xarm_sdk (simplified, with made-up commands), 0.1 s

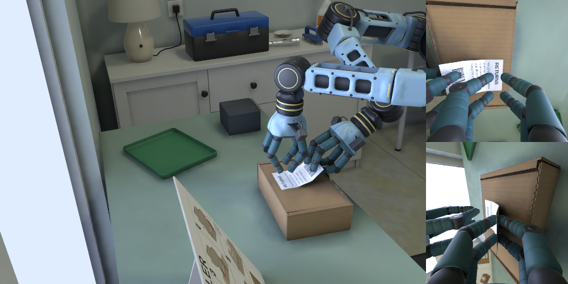R 531 29 100, 80 -5 -60, -60 4 -80, 0, tips 18 -4 131, 19 7 130, -19 7 130, -19 -5 131. L 608 24 117, 9 -1 -100, 99 -5 9, 10, tips 19 13 131, 19 -13 131, -19 -13 131, -19 13 131. Base. Camera 968 875 661, -20 -87 -46, -97 25 -6
right.set_servo_cartesian([531.3, 28.9, 100.2, -126.7, 0.0, -93.4])
right.set_gripper_position(0)
right.move_thumb(18.5, -4.4, 130.7)
right.move_index(18.6, 7.2, 129.9)
right.move_middle(-18.6, 6.9, 129.8)
right.move_ring(-18.6, -4.6, 130.7)
left.set_servo_cartesian([607.9, 24.3, 117.4, 174.9, 0.1, 87.0])
left.set_gripper_position(79)
left.move_thumb(18.6, 13.5, 131.1)
left.move_index(18.6, -13.1, 131.2)
left.move_middle(-18.6, -12.9, 131.3)
left.move_ring(-18.6, 13.0, 131.1)
base.move(0.0, 0.0, 0.0)

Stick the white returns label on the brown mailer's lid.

right.set_servo_cartesian([531.3, 29.1, 100.1, -126.8, 0.0, -93.4])
right.move_thumb(18.5, 4.9, 125.8)
right.move_index(18.6, -4.1, 124.4)
right.move_middle(-18.6, -4.6, 124.1)
right.move_ring(-18.6, 9.3, 123.7)
left.set_servo_cartesian([606.7, 24.5, 116.0, 174.9, 0.3, 86.9])
left.set_gripper_position(80)
left.move_thumb(18.6, 12.9, 131.6)
left.move_index(18.6, -13.5, 131.6)
left.move_middle(-18.6, -12.7, 131.4)
left.move_ring(-18.6, 13.2, 131.5)
base.move(0.1, 0.0, 0.0)
